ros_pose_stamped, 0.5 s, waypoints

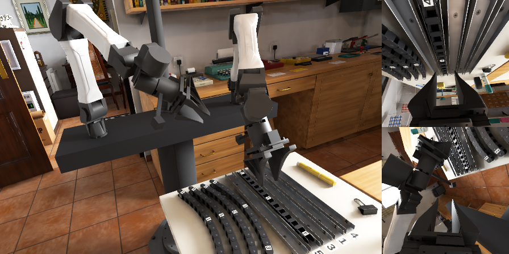R 371 -5 970, 12 84 -53, -54 -39 -74, 32. L 512 108 816, 60 1 -80, 0 100 2, 42. Camera 896 -221 1206, -86 29 -42, 36 93 -9
right_pose: {position: {x: 0.3710, y: -0.0046, z: 0.9700}, orientation: {x: -0.830, y: 0.278, z: 0.087, w: 0.476}}
right_gripper: {position: 0.0319}
left_pose: {position: {x: 0.5119, y: 0.1078, z: 0.8159}, orientation: {x: 0.002, y: 0.948, z: 0.009, w: 0.318}}
left_gripper: {position: 0.0416}

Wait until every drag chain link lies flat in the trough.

right_pose: {position: {x: 0.3712, y: -0.0046, z: 0.9700}, orientation: {x: -0.830, y: 0.277, z: 0.086, w: 0.476}}
left_pose: {position: {x: 0.4778, y: 0.1339, z: 0.8675}, orientation: {x: 0.000, y: 0.947, z: 0.008, w: 0.320}}
left_gripper: {position: 0.0446}
